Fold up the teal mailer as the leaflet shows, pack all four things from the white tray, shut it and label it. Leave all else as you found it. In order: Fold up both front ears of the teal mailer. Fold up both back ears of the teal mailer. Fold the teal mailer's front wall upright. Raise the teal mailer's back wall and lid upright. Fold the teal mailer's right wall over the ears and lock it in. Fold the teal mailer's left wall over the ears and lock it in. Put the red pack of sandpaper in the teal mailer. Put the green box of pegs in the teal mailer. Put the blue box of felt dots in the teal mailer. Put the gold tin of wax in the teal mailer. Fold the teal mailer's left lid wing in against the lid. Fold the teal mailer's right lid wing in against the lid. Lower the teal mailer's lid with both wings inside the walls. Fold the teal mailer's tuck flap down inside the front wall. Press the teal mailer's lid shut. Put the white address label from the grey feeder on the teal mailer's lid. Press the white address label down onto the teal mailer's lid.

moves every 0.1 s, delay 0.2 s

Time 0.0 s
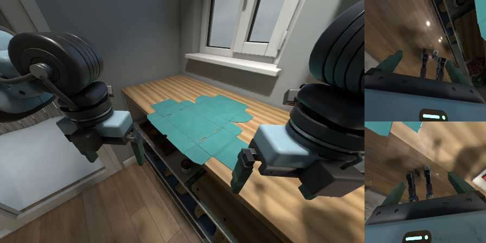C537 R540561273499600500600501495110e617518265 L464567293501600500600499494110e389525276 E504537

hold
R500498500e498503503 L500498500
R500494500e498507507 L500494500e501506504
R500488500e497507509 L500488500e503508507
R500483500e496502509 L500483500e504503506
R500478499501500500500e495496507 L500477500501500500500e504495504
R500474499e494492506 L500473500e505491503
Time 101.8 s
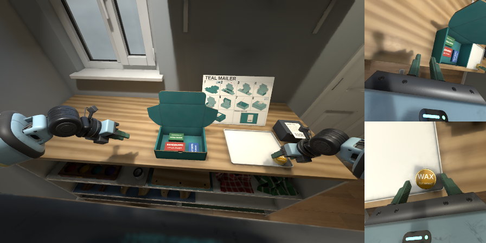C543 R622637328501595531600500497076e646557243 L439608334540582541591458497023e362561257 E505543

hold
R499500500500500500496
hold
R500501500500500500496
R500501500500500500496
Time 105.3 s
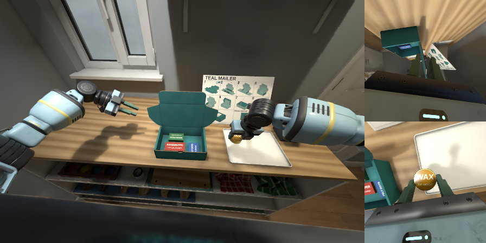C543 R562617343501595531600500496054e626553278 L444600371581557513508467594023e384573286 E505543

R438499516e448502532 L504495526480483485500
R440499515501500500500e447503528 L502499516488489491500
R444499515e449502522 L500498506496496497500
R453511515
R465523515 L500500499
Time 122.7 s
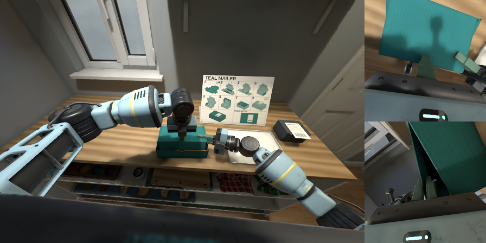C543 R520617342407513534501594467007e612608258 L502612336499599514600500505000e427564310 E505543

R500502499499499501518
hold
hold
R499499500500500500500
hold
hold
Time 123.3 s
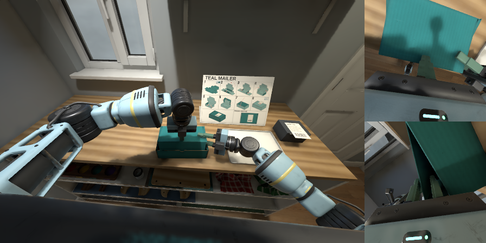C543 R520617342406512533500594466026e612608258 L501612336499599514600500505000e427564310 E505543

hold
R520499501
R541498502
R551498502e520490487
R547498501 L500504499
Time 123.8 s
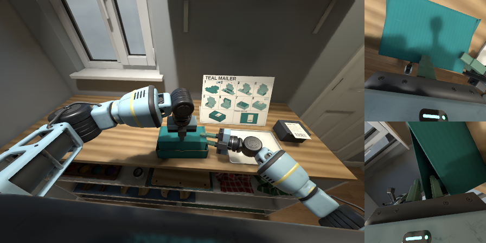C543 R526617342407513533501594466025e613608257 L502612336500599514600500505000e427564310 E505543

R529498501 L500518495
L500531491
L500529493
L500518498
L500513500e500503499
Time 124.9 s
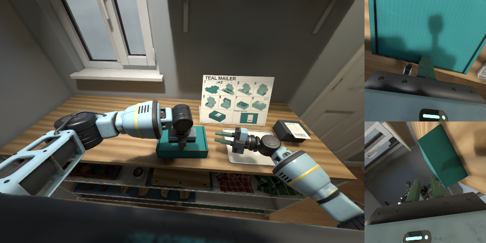C543 R541616343407512533501594466025e620605253 L502625334499599514600500505000e426571309 E505543

R531475493500505499500 L492470505
R544478491500508498500 L481466512498501500500
R547491490500510497500 L470477516496501500500
R548499493501511497500 L464484520495501500500
R549502494501511497500e520483470 L463485522495501500500
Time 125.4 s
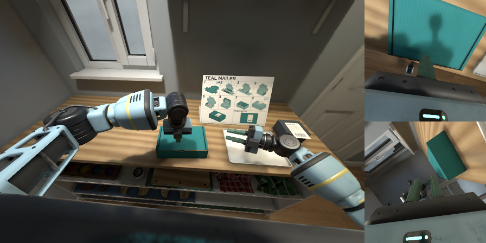C543 R555609340410515541500594466025e628599247 L496615337499599512600500504000e423566310 E505543

R550503493501512497500 L464486521496501500500
R551503493501512497500 L464486520496501500500e480488495
R550504493501512497500 L463486520496501500500
R548504494501511497500 L466488519496501500500
R548504494501511496500e504494476 L479493512
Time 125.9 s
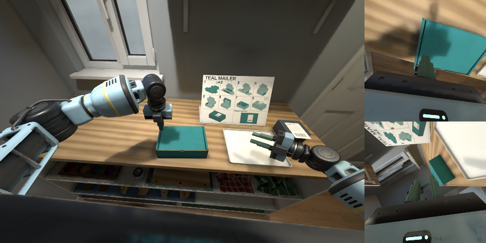C543 R582609337422519560498595468025e638590230 L476607348500600503600500502000e410561307 E505543

R550503494500512496500e502496476
R549504493500512497500e499501478 L501500500
R549504493501511497500e497504480
R549504493501511497500e498502483
R550503494501512497500e499498485
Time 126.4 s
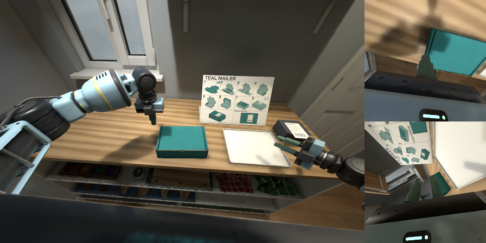C543 R609612333439523576498595469025e641587217 L468604352501600500600499501000e407558305 E505543

R550504494501512497500
R549503493501512497500
R549505493500512497500
R549504494500511497500
R549505496501510497500e500501501
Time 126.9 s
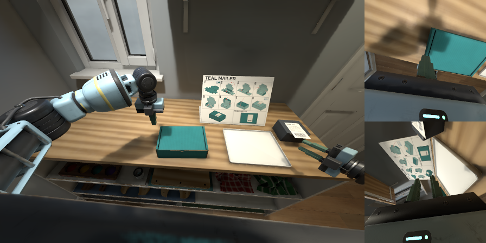C543 R636614330458525587497596471025e640588210 L468604352500600500600500501000e407559305 E505543

R547508501501509497500
R536514514500506498500
R521520524500503499500
R510515518
R502505507
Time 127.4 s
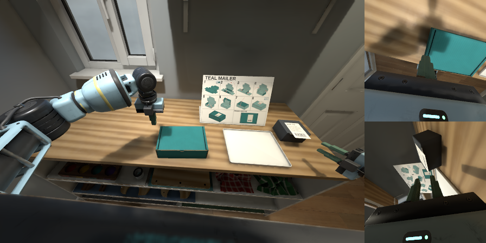C543 R659619332473525593497596473025e639590213 L468604352500600500600500501000e407559306 E505543

hold
R500500499
hold
R500501502
R499502512
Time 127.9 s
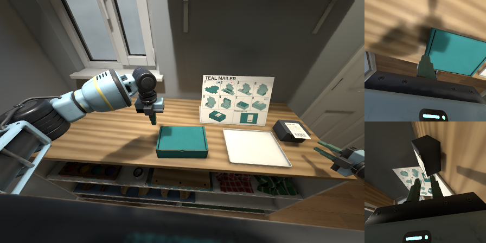C543 R661622336473525593497596473025e638592219 L468604352500600500600500501000e407558305 E505543

R500503522
R500503526500499500500
R499503526
R498503520
R498502513
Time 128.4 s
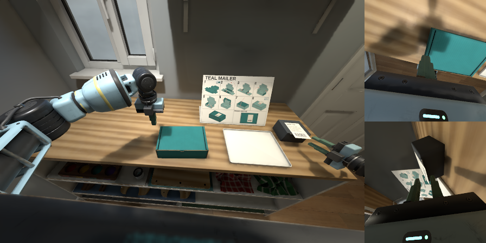C543 R660623345472525593497596473025e637594228 L468604352500600500600500501000e407559305 E505543

R497502509
R498502508
R499502506
hold
hold
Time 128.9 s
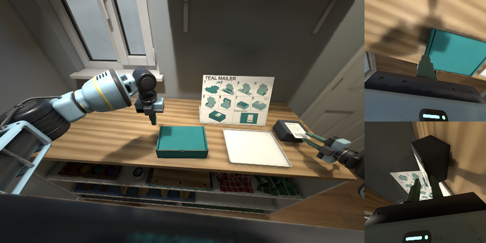C543 R659624351472525593497596473025e634595236 L468604352500600500600500501000e407559305 E505543

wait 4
R501500499
hold
hold
hold
R500500500500500500474
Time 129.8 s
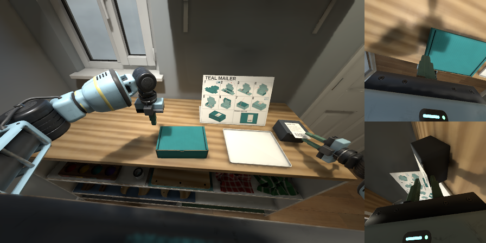C543 R659624351472525593497596473025e634595237 L468604352500600500600500501000e407559305 E505543

hold
hold
hold
hold
hold
hold
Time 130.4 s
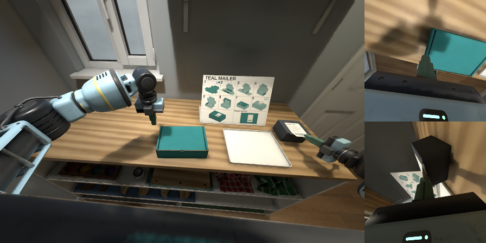C543 R659624352472525593497596473000e634595237 L468604352500600500600500501000e407558305 E505543

hold
R499498499
R499494497
R499485494
R499478491499499500500e513484484
R497467490496498500500
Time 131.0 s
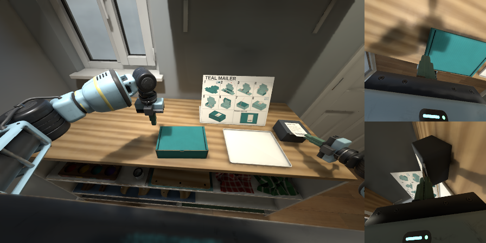C543 R659623351472525593497596473000e634595236 L468604352500600500600500501000e407559305 E505543

R493461490492497500500
R478466492489495501500
R462480493486494501500
R454492495485495501500
R452495497488496501500
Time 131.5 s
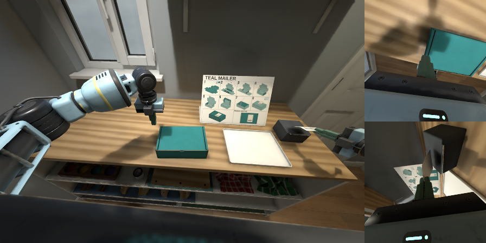C543 R654606346468535588498593463000e644579227 L468604352500600500600500501000e407558305 E505543

R452497498493497501500
R452497498
R451497498
R451497499
R451496499
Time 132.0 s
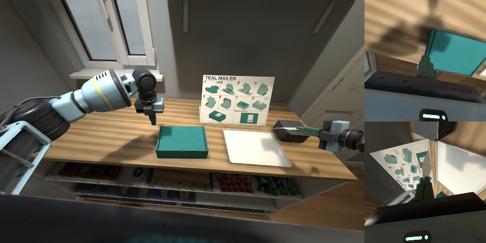C543 R628603344462549578501585447000e648565224 L468604352500600500600500501000e407559305 E505543

R451497499
R450497498
R451498498
R451497499500499500500
R451498499e490528517
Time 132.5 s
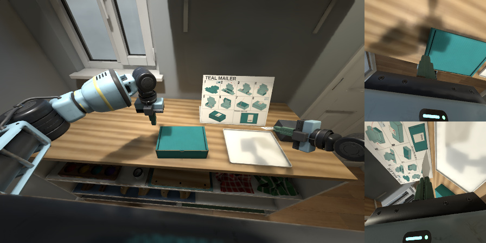C543 R601601343462549578501585447000e648566227 L468604352500600500600500501000e407558305 E505543

R451499500e486532520
R450500500e482536524
R450502500e478537526
R450503500e474536527
R450501501503500500500e470535525 L500498501500500500500
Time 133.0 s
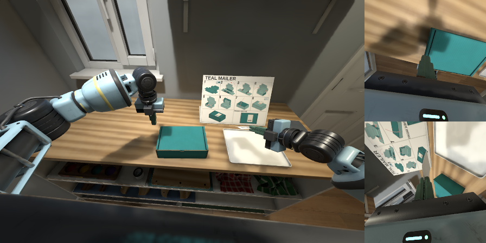C543 R575600342462549578501585447000e641583237 L468604352500600500600500501000e407558305 E505543

R449503500506500500500e467536521
R449502499508500500500
R449502499508499500500 L502500500
R449502500508499500500 L515501505
R450502500508500499500e458527513 L529503511
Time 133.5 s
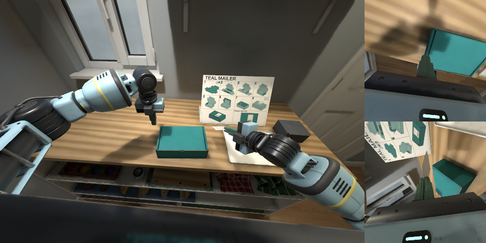C543 R548601342462543582500589454000e624602249 L468604352500600500600500501000e407559305 E505543

R451503500508500500500e457524511 L537504514
R451504500508500500500e456523506 L537503515
R452512498508500500500e457523498 L536504514
R458515496508500500500e463520492 L533502512
R474513496505499500500 L521503507
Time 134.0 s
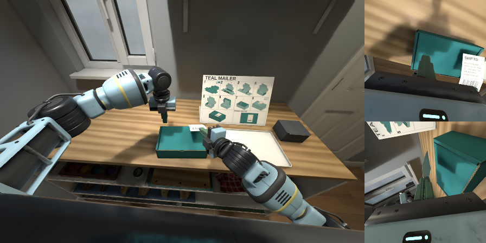C543 R520603341462531587500594467000e600618255 L483606358500600499600500501000e422559310 E505543

hold
R500500500 L500499501
R500500500
R500501501
R502506503500502500500
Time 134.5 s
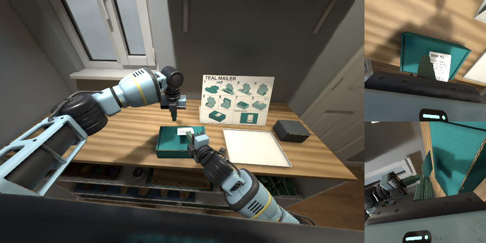C543 R509607340462524589500597474000e590623253 L492606361500600500600500501000e432558312 E505543

R503512505500503500500 L504502500
R502520500 L520511499
R501524495 L536522499
R501524493e501505485 L535534499500501501500
R501519494e501503489 L523538499
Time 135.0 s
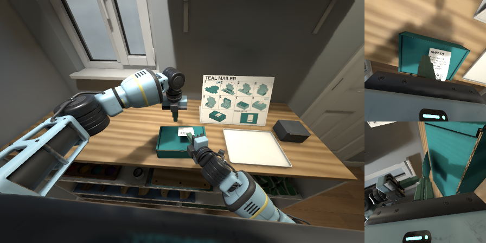C543 R510612341464524590500597474000e589625250 L496608361501600500600499501000e436559312 E505543

R499512497e501502493 L510530500
R499505499 L502517500
L500509500
L500509500
L500506500
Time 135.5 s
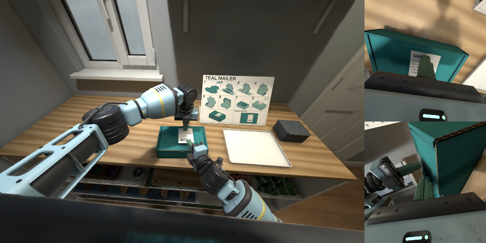C543 R510621339464524590500597474000e589626245 L506623361500600500600500500000e448566311 E505543

hold
hold
hold
R500499500500500500510
hold
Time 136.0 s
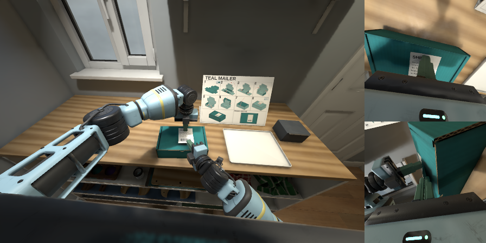C543 R510621339464524590500597474000e589626245 L506625361500600500600500500000e448567311 E505543

hold
hold
hold
hold
hold
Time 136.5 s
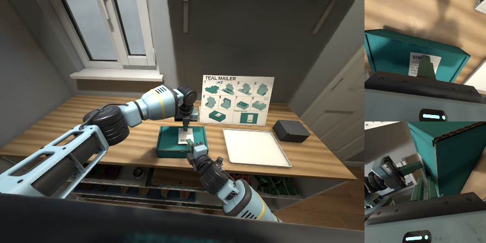C543 R509621339464524590499597474010e589626245 L506625361500600500600500500000e448567311 E505543

hold
hold
R501500503
hold
hold
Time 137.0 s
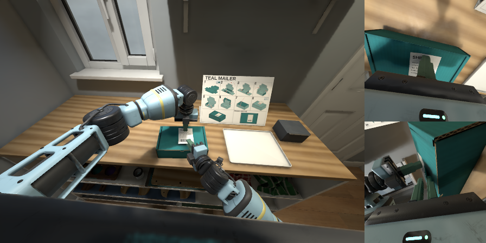C543 R509621339464524590500597474010e589626245 L506625361500600500600500500000e448567311 E505543

hold
R514497489499498499500
R530495479498495497500 L500504500
R543493484497490496500e564470498 L500498497
R548490497496487494500e574452511 L500493493
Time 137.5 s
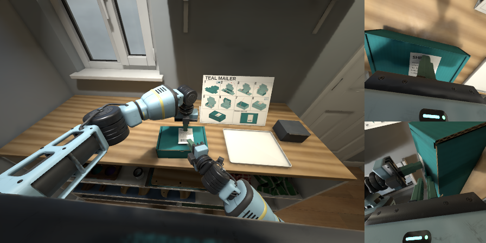C543 R512620338463525590501596474010e592626244 L506625361500600500600500500000e448566311 E505543

R549486509495485493500e571438518 L500494488
R546486514495485494500e560432517 L499501484
R542487516495487495500e547433515 L499508488
R537487517496489495500 L500510496
R532488516496490495500
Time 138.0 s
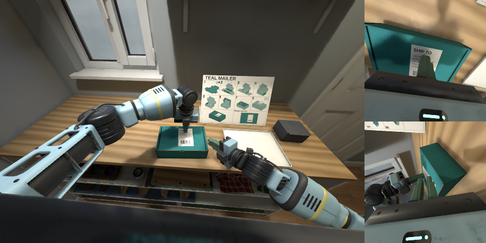C543 R535614336446535577518594470010e626600248 L506623356500600500600500500000e443567311 E505543

R525492513497492497500 L500502499
R520494511497494498500 L500499498
R518494509497494497500e507466508 L500495497e497495501
R518493509498494497500e505469507 L500492497
R514494507499496498500e503481503 L500495494
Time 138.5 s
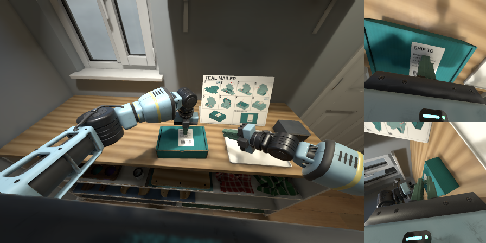C543 R550609344437544564530590468010e638574254 L506625355499600500600501500000e442568311 E505543

R506498503 L500502487
R501500501 L500507486
L499511492
L500506497
L500495497
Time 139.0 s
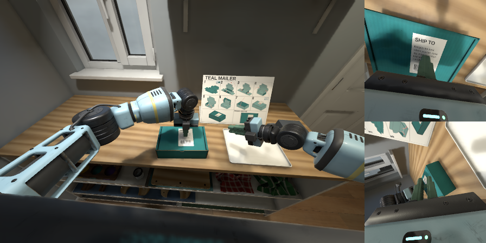C543 R556607347435547559535588469010e640565256 L506624350500600500600500500000e440567311 E505543

L500491492
L500495486
R500500499 L499505485
L499512492
L500507497
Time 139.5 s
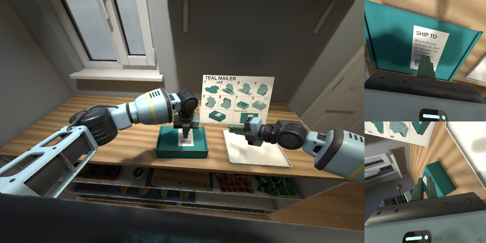C543 R556607347435547559535588469010e640565256 L506623346500600500600500500000e437568311 E505543

L501494496
L500491491
L500495486
L500505485e494502499
L500512491e496503499
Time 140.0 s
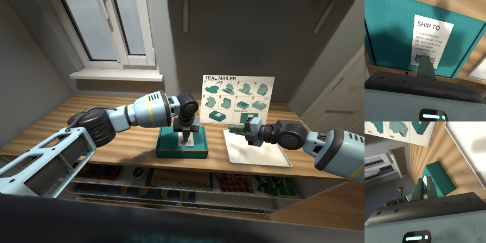C543 R556607347435547559535588469010e640565255 L506623342500600500600500500000e435569310 E505543

L500511498
hold
hold
hold
hold
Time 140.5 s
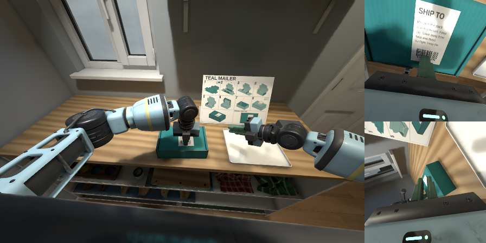C543 R556607347435547559535588469010e640565256 L506625339500600501600500500000e434570310 E505543

hold
R500500501500500500540 L499486501499500500540
R500499501500500500540 L497468501499500500540
R500498500500500500540 L486461501500500499540
R500500499500500500540 L473469499500500500540
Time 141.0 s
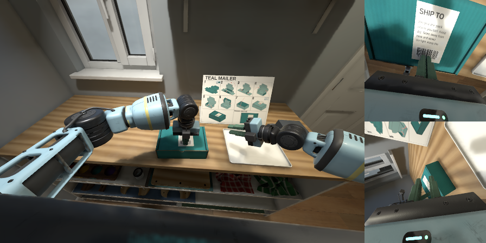C543 R556607347435547559535588469027e640565255 L506621338500600500600500500009e434569310 E505543

R499501500500500500531 L462480500500500500540
L457487501500500500535
L455492501e460494490
L456492500e461493489
L456492500e463494487
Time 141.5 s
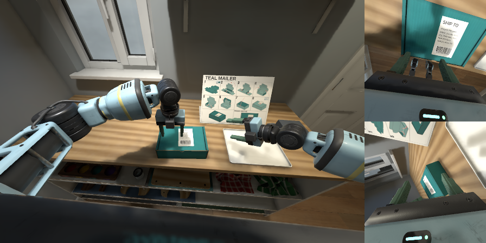C543 R556607347435547559535588469080e640565256 L488608338500600500600500500079e419563309 E505543

L455493500
L455490501
L459492501
L475496500
L492499500
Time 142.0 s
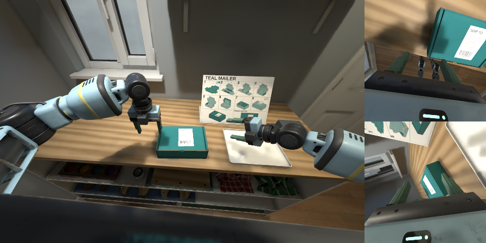C543 R556607347435547559535588469080e640565256 L464603338500600500600500500080e399560301 E505543

hold
hold
L500500500
hold
R500500499
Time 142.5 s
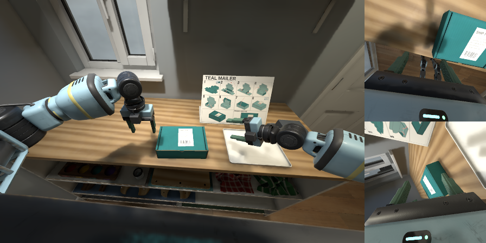C543 R556607347435547559535588469080e640565256 L460603338500600500600500500080e394559298 E505543

R500500498 L499500499
hold
hold
hold
hold
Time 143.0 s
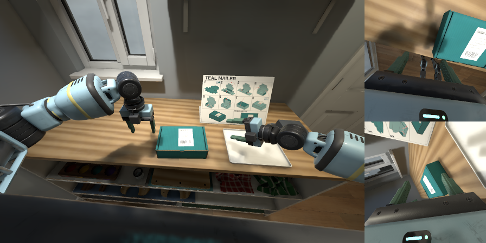C543 R556607347435547559535588469080e640565255 L459603338500600500600500500080e394559298 E505543

hold
hold
hold
hold
hold
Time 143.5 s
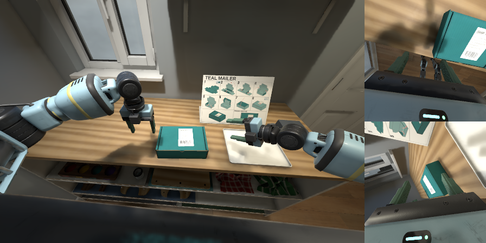C543 R556607346435547559535588469080e640565255 L459603338500600500600500500080e394559298 E505543

hold
hold
hold
hold
hold
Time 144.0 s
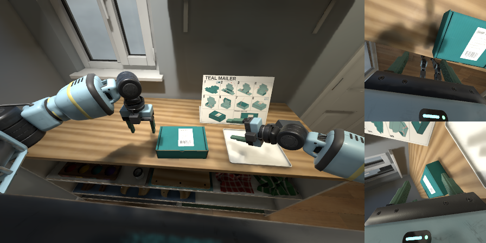C543 R556607346435547559535588469080e640565255 L459603338500600500600500500080e394559298 E505543

done
